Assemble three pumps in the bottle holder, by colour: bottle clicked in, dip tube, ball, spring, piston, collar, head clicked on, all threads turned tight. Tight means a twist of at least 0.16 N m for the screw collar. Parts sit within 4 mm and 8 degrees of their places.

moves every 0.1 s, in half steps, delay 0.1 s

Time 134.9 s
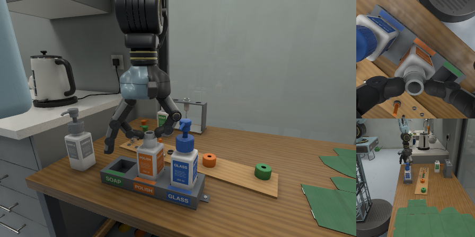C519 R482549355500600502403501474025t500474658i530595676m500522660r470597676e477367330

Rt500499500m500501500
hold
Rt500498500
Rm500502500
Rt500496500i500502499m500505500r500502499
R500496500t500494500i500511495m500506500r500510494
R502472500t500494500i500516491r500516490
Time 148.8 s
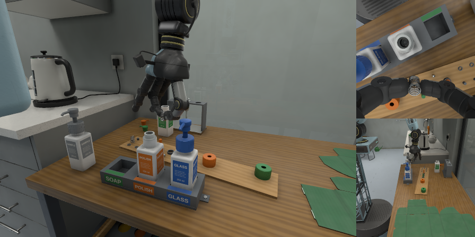C519 R488539363484598492437496577012t500480657i530607671m500515660r470600673e480364326

R472516455495500507500i500495503r500496502
R487526478i500494503
R497522492
hold
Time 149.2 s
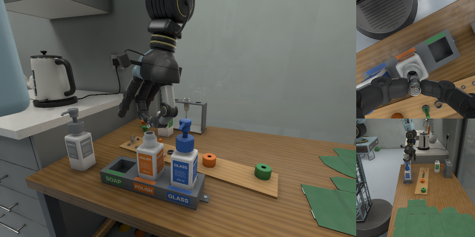C519 R483542355480597489437496577012t500480657i530601674m500515660r470595676e482365326

Ri500497501m500489495
hold
Ri500497501
hold
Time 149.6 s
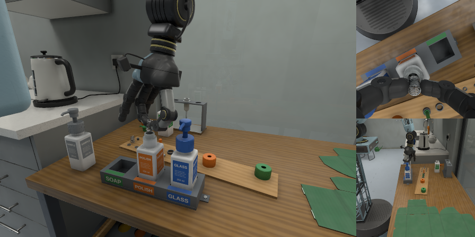C519 R483543355480597489437496577011t500480657i530596676m500514660r470595676e483366327

hold
R497502496
R495504495
R497506496
R502506500
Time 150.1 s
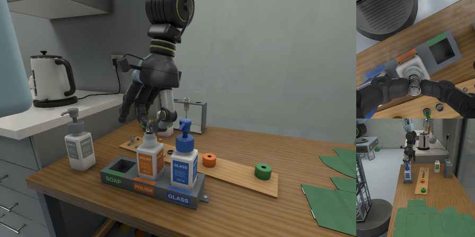C519 R482543355480597489437496577011t500480657i530594676m500514660r470595676e483366327

R504506501502500498500
R504504501503500495500
R500504500509500489500
R498506498514500484500
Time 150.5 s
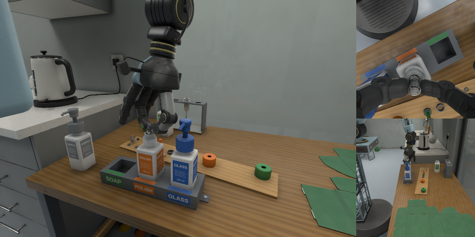C519 R483545355481598490437496577011t500480657i530594676m500514660r470595676e483367327

R496506499516500482500
R496504499516500482500
R498502498512500484500
R498502498507500491500
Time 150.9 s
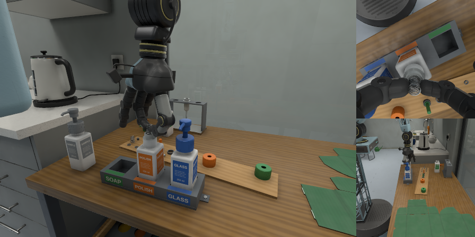C519 R483546355493600500436496577011t500480657i530594676m500514660r470595676e478365327

R498500500503500495500
hold
hold
R500500500t500505498m500492495
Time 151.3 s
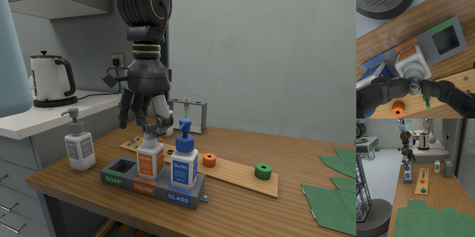C519 R482546355498600503436496577011t500480657i530594676m500514660r470595676e475364327

R502502500t500502500m500497499
R500502500t500499500m500500501
Rm500501500
Rt500499500
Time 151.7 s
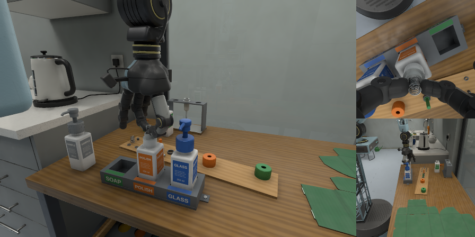C519 R482546355498600503436496577013t500479657i530594676m500516661r470595676e475364327

Rt500499499m500501499
Rt500496500m500503500
R500496500t500494500i500510495m500507499r500510495
R500470500t500493501i500519489m500507500r500520489
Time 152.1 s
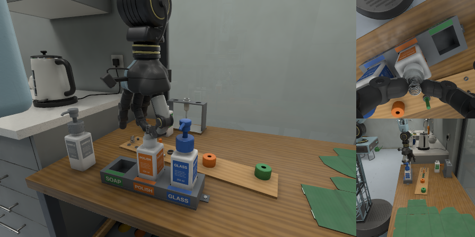C519 R482546355498600503436496577017t500477657i530594676m500517660r470595676e475364327

R501450506t500497501i500520488m500504500r500520488
R502474542500502500500t500500501i500518488r500518488
R503522580498504500500t500502500i500513491r500511492
R504560606496506499500i500508494r500507494
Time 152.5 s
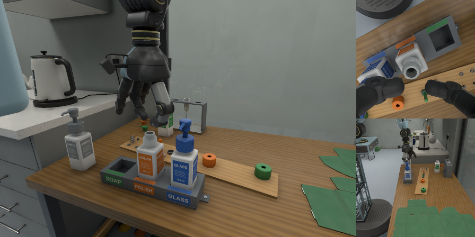C519 R482540358498600504436495577028t500472658i530616664m500523660r470616664e471360323

R505568608498506498500r500504497e474576592
R502568605500506498500i500501499e474580588
R504568606500506498500i500501499e479582582
R504566602500506498500e481580571
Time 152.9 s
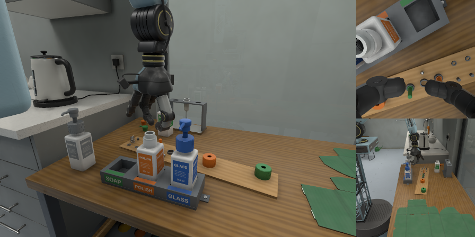C519 R483555382499600501440498580026t500474657i530623658m500523660r470624657e466379346

R502560591500504498500e484576561
R501546568500504498500
R502530548
R501514524
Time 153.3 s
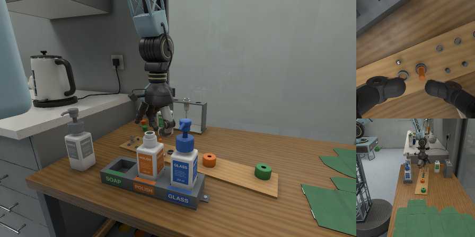C519 R484565398500600499443500582026t500474657i530623659m500523660r470624657e463391355

hold
hold
hold
hold
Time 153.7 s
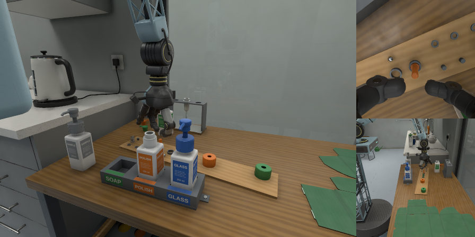C519 R484567401500600500443500582026t500474657i530623659m500523660r470624657e462393356

R502518500
R502536502
R500544502i500502498
R500538500
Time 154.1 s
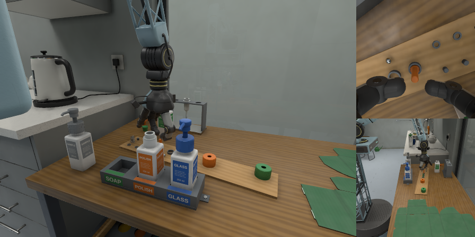C519 R484573401500600500443500582026t500474657i530623659m500523660r470624657e464397359

R500528500
R502520500i500503497
R500510500
R500504498
